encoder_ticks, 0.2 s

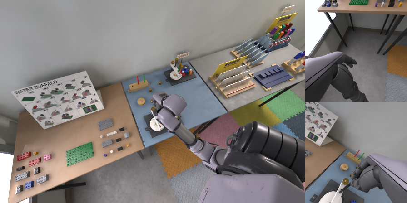R joints -10 7 136 -11 -89 33, 387 -333 223, 9 5 -100, 86 -51 5, 1, tips 15 38 124, 21 53 126, 5 55 125, -12 41 60, -27 39 55. L joints -62 26 133 20 -56 35, 77 288 52, -41 -35 -84, -86 -17 49, 96, tips 15 12 123, 26 -105 124, 5 -106 125, -16 -106 122, -40 -102 103. Torso joints 540. Base. Head -53 60. Camera 200 -53 856, 30 -40 -87, -80 -60 0
1932,2131,3591,1925,1034,2419,1,15,38,124,21,53,126,5,55,125,-12,41,60,-27,39,55,1341,2344,3561,2276,1416,2442,96,15,12,123,26,-105,124,5,-106,125,-16,-106,122,-40,-102,103,540,0,0,2048,1447,2731

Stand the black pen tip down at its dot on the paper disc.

1898,2335,3587,2142,1051,2620,0,17,44,123,21,49,125,5,53,124,-11,41,60,-27,39,55,1341,2344,3561,2275,1415,2442,96,15,12,123,26,-105,124,5,-106,125,-16,-106,122,-40,-102,103,540,0,0,2048,1447,2731
